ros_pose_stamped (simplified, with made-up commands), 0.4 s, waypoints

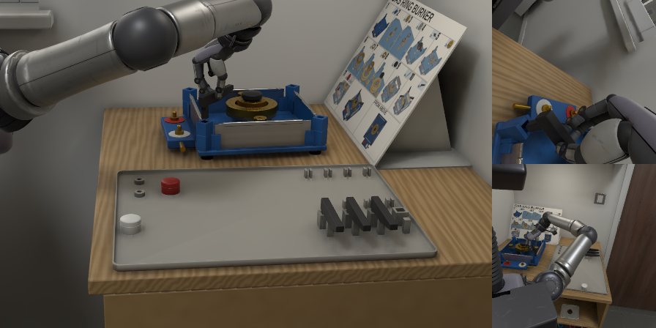R 464 -178 124, 18 6 -98, -32 95 0, 7, tips 12 28 104, 20 48 105, 5 49 105, -8 36 47. Base. Camera -393 -1390 549, 57 74 -36, 79 -61 2
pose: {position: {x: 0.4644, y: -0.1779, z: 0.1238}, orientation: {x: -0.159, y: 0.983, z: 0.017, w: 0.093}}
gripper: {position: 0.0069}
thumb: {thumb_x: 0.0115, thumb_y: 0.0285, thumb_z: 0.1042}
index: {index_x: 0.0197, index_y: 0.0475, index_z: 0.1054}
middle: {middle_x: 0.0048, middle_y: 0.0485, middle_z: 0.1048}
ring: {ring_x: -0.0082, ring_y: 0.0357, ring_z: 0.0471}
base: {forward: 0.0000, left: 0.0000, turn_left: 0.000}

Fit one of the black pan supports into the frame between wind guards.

pose: {position: {x: 0.4649, y: -0.1803, z: 0.1200}, orientation: {x: -0.141, y: 0.986, z: 0.024, w: 0.090}}
gripper: {position: 0.0000}
thumb: {thumb_x: 0.0134, thumb_y: 0.0456, thumb_z: 0.0982}
index: {index_x: 0.0179, index_y: 0.0379, index_z: 0.1017}
middle: {middle_x: 0.0045, middle_y: 0.0414, middle_z: 0.1014}
ring: {ring_x: -0.0081, ring_y: 0.0350, ring_z: 0.0479}
base: {forward: 0.0002, left: -0.0001, turn_left: 0.000}
